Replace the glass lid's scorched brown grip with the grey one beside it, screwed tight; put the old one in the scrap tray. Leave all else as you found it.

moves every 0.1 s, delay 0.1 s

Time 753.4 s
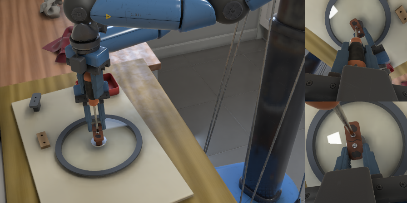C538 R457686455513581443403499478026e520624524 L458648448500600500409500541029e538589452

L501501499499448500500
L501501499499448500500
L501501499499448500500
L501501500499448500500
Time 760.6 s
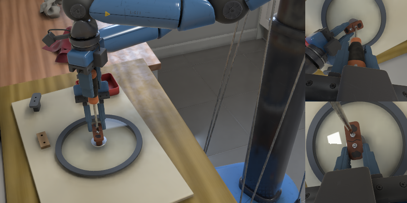C538 R457686455513581443403500478026e520624524 L459647448501600499455500410029e538589452

L500499500500551500500
L500499500500551500500
L500499500500552500500
L501499500500552500500
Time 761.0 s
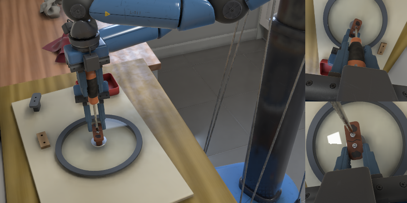C538 R457686455513581443403500478026e520624524 L458647448500600499405500468029e538589452

L501499500500551500500
L501499501500551500500
L500498501500552500500
L500499500500552500500
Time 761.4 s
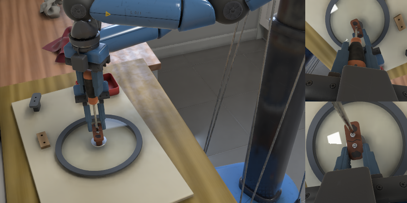C538 R457686455513581443403500478026e520624524 L458647448500600499410500544029e539589452

L501499500500551500500
L501499500500551500500
L501499501500552500500
L501499501500552500500
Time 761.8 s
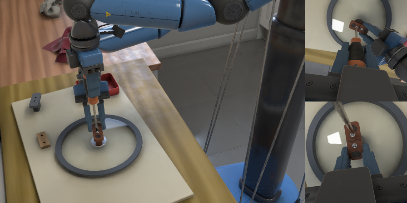C538 R457686455513581443403500478026e520624524 L458647448499600500468500595029e539589452

L501499501500551500500
L500499500500551500500
L500498500500552500500
L501498500500552501500
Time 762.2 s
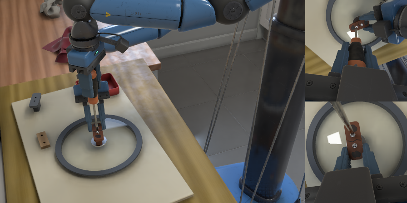C538 R457686455513581443403500478026e520624524 L458647448500600500544500590029e539589451

L501499500500552501500
L501500500500552500500
L501499501500551500500
L501498501500548500500
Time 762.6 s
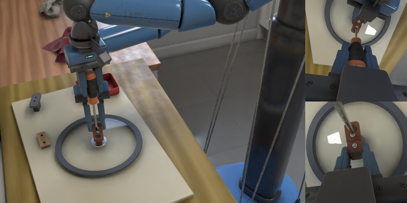C538 R457686455513581443403500478026e520624524 L458647448500600501595500532029e538589451

L500499500500530500500
L500499500
hold
L501499500500500500500
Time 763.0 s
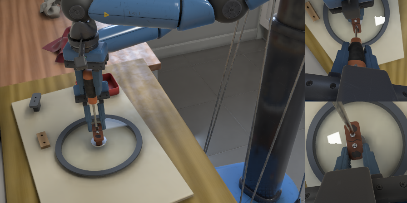C538 R457686455513581443403500478026e520624524 L458647448500600501599500487029e538588451

L501499500
hold
L502501501
L502504501
L502506501
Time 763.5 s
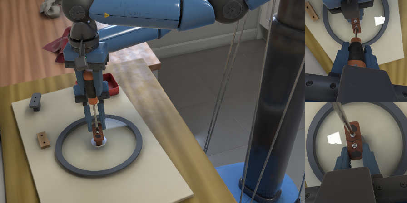C538 R457686455513581443403500478026e520624524 L458647448500600501599500487029e538588451

L501506500500497501500
L501504500500479500500
L501504500500459500500
L501504500500450500500
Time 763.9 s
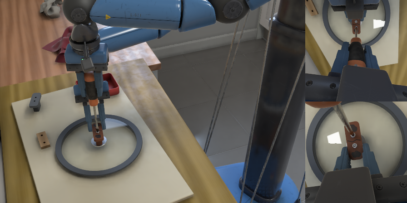C538 R457686455513581443403499478026e520624524 L458648448500600501600500508029e538588451

L501504500500448500500
L501504500500448500500
L501504500500448500500
L501504500500447500500
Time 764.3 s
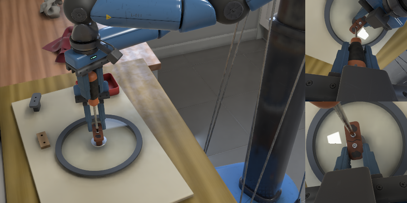C538 R457686455513581443403499478026e520624524 L458648448499600501565500576029e539589451

L501503500499451500500
L501499500499469500500
L501494500500492500500
L500493500500520500500
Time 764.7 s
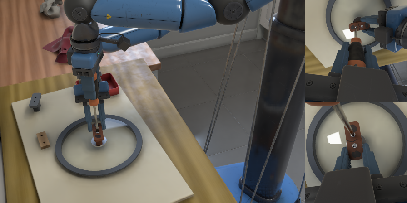C538 R457686455513581443403499478026e520624524 L459648448499600500515500599029e539589452

L500496500500541501500
L501498500500550501500
L501499500500551500500
L500499501500551500500
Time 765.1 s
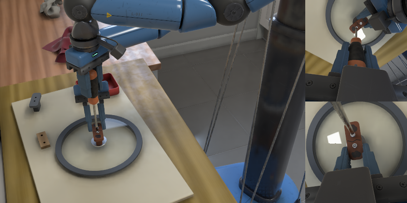C538 R457686455513581443402500478026e520624524 L459647448499600501569500573029e539590451

L500499501500551500500
L500499500500552500500
L501498500500548501500
L501498500500530501500
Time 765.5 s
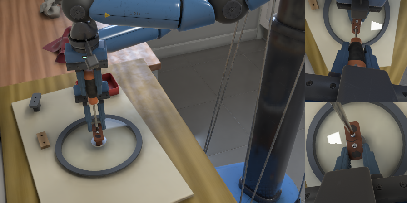C538 R457686455513581443403500478026e520624524 L458647448500600501600500504029e538588451

hold
hold
L501499501
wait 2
L501499501
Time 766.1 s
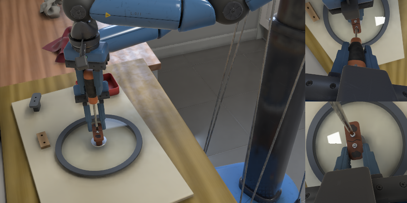C538 R457686455513581443403500478026e520624524 L458647448500600501599500486029e539589451

L501499502500499500500
L500499502
L500499502500499500500
L500499502500498500500
L501499502
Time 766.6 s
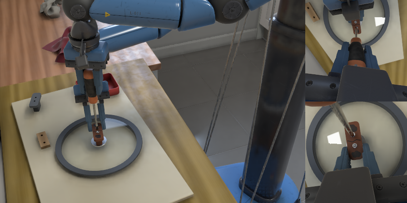C538 R457686455513581443403500478026e520624524 L458647449500600501599500488029e538589452

L501499502500499500500
L501499502500499500500
L500499502500499500500
L500499502500499500500
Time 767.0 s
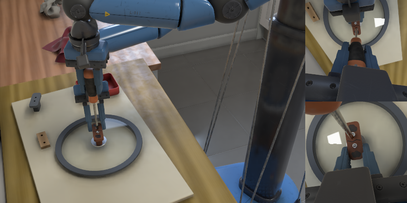C538 R457686455513581443403500478026e520624524 L458647449500600501599500490029e538589452

L500499502500499500500
L501499502500498500500
L501499502
hold
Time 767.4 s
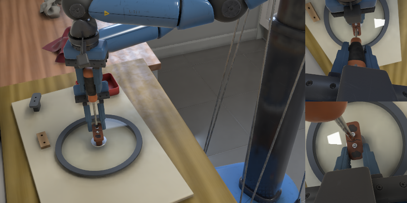C538 R457686455513581443403500478026e520624524 L458647450500600501600500492029e538588452

L500499501500499500500
L500499502
L501499502500499500500
L501499502500498500500
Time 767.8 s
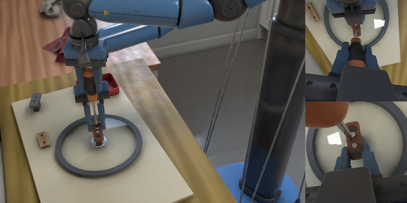C538 R457686455513581443403500478026e520624524 L458647451500600501600500493029e538588453

L500499502
L500498502
L501498502500499501500
L501499502
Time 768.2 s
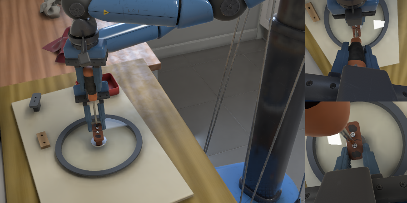C538 R457686455513581443403500478026e520624524 L458647452500600501600500495029e538588453

L501500502500499500500
L500500502500498500500
L500501502
hold
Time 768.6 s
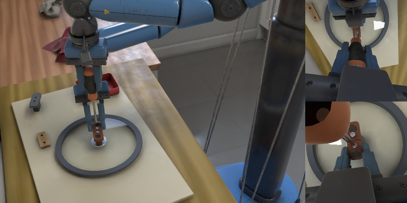C538 R457686455513581443403500478026e520624524 L458647452500600501600500497029e538588453

hold
hold
L501501500
L501503499
L501505499
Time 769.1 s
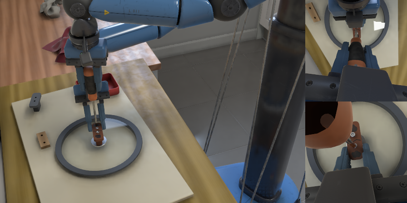C538 R457686455513581443403500478026e520624524 L457648453500600501600500498029e538588453

L500506500499496500500
L500504501500479500500
L501504500500460500500
L501504500500451500500
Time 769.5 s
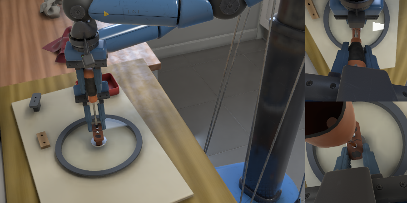C538 R457686455513581443403500478026e520624524 L457649452500600501599500511029e537587453

L501504500500450500500
L501504500500450500500
L501504500500449501500
L501504500500449501500
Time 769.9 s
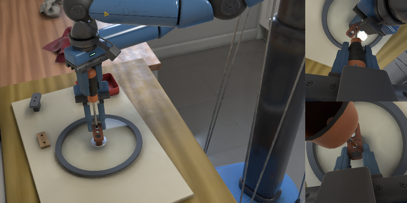C538 R457686455513581443402499478026e520624524 L457649452500600501566500575029e537587453

L500504500500449500500
L500504500500449500500
L500504500499450500500
L501504500499450500500
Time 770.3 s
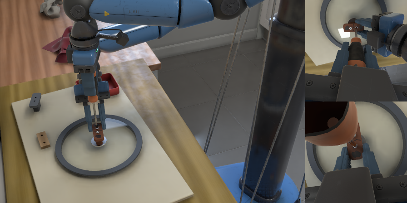C538 R457686455513581443402499478026e520624524 L457649452500600501495499600029e538588454

L501504499499449501500
L501504499499449501500
L501504499500450500500
L501504499499449500500
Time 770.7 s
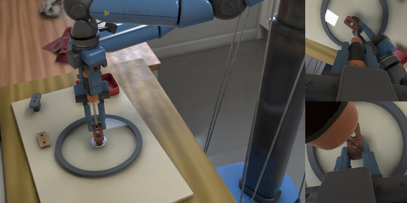C538 R457686455513581443402499478026e520624524 L458649453500600500428500569029e538588454

L501504499499449500500
L501504499499449500500
L501504499499449500500
L501504499499450500500
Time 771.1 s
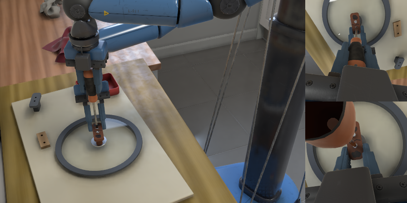C538 R457686455513581443403499478026e520624524 L457649453500600500400500500029e537587454

L501504499499450500500
L501504499499449500500
L501504499499449500500
L501504499499449500500
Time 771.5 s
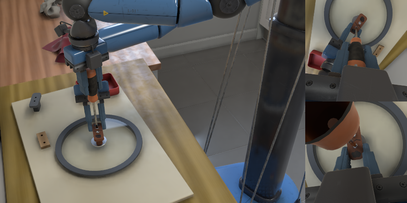C538 R457686455513581443403499478026e520624524 L457649453501600500427501432029e537587454

L501503499500453500500
L502499500500470500500
L501494500499493500500
L501493500499520499500
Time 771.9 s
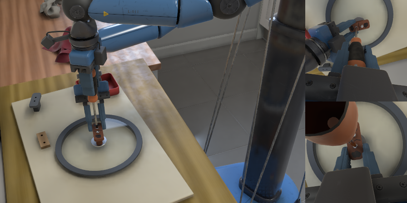C538 R457686455513581443403500478026e520624524 L458649452500600501481501402029e537587453

L501496500500541499500
L501499501500550500500
L500498501500551501500
L500498500500551500500
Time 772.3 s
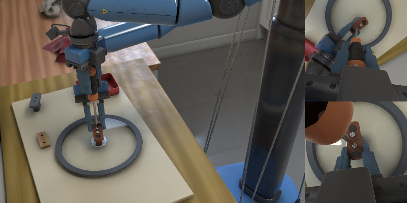C538 R457686455513581443403499478026e520624524 L458647452501600500436500423029e537587454

L501499500500551500500
L500499500500552500500
L501500500500552500500
L501499501500551500500
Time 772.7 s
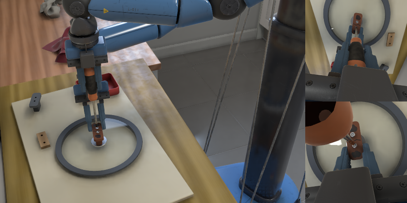C538 R457686455513581443403500478026e520624524 L457647452500600499400500490029e537587454

L501499501500551500500
L500499500500552500500
L500499500500552500500
L500499500500551500500
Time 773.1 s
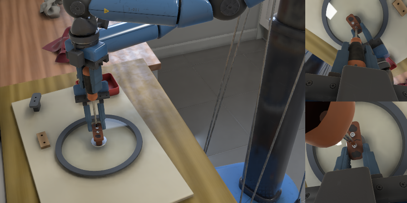C538 R457686455513581443403499478026e520624524 L457647452500600499423500564029e538588454

L501499501500551500500
L501499501500552500500
L501499500500552500500
L500499500500551500500
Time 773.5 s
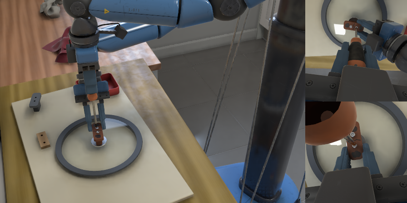C538 R457686455513581443403500478026e520624524 L457647452499600500490500600029e538588454

L500499501500551500500
L501499501500552500500
L501499501500552501500
L501499500500552501500
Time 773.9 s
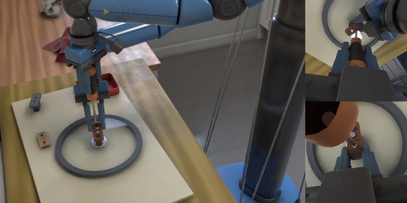C538 R457686455513581443403500478026e520624524 L457647453500600501563500577029e538588454

L501499500500552500500
L501499500500551500500
L500499500500548500500
L500499500500530500500
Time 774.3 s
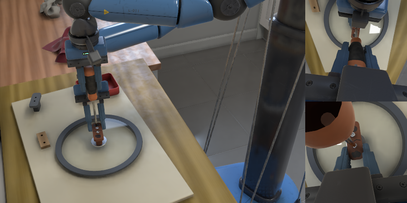C538 R457686455513581443403500478026e520624524 L457647453500600501600500510029e538588453

hold
hold
hold
L501501500
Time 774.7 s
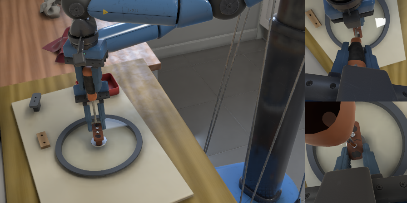C538 R457686455513581443403500478026e520624524 L457647452500600501599500483029e537587453

L501503500500501500500
L501504500
L501503500500496500500
L501501500500478501500
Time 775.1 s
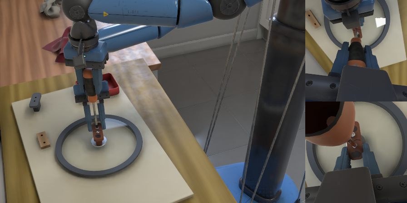C538 R457686455513581443403500478026e520624524 L457649452500600501599500483029e537587453

L500501500500459501500
L500501500500450500500
L500501500500448500500
L500501500500448500500
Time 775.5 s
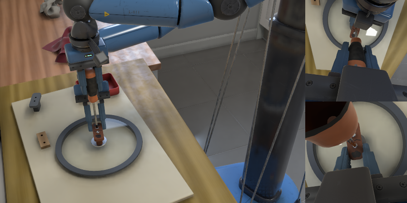C538 R457686455513581443403499478026e520624524 L458649452500600501590500543029e537587453

L500501500500448500500
L500501500500448501500
L500501500499449501500
L500501500499449501500
